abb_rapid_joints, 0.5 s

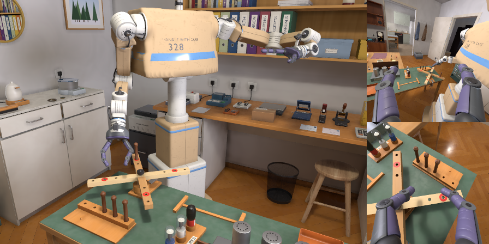R joints -33 -9 24 115 -4 -41 98, 256 -424 163, 57 -29 -77, -45 -89 0, 56, tips 0 -36 146, 0 36 147. L joints 53 64 -38 76 -84 65 122, 374 294 556, 2 -100 -7, -97 -4 22, 126, tips 0 75 146, 0 -74 147. Torso joints 717. Base. Camera 1204 -711 666, -80 50 -33, 53 85 1
T_ROB_R: MoveAbsJ [-32.8,-9.3,24.2,114.6,-4.2,-41.2,97.7], vmax, fine, tool0;
T_ROB_R: g_MoveTo 56.0;
T_ROB_R: Set_thumb [0.0,-36.4,145.8];
T_ROB_R: Set_index [0.0,36.1,146.6];
T_ROB_L: MoveAbsJ [53.2,63.6,-38.0,75.6,-83.6,65.2,121.9], vmax, fine, tool0;
T_ROB_L: g_MoveTo 126.1;
T_ROB_L: Set_thumb [0.0,74.6,146.0];
T_ROB_L: Set_index [0.0,-74.1,146.5];
Set_torso [716.8];
Set_base [0.0,0.0,0.0];

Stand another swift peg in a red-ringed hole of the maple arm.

T_ROB_R: MoveAbsJ [-13.5,-8.5,22.5,97.7,20.0,-41.2,90.9], vmax, fine, tool0;
T_ROB_R: g_MoveTo 55.8;
T_ROB_R: Set_thumb [0.0,-36.6,145.8];
T_ROB_R: Set_index [0.0,36.3,146.6];
T_ROB_L: MoveAbsJ [53.0,63.7,-37.6,75.9,-83.6,65.2,122.0], vmax, fine, tool0;
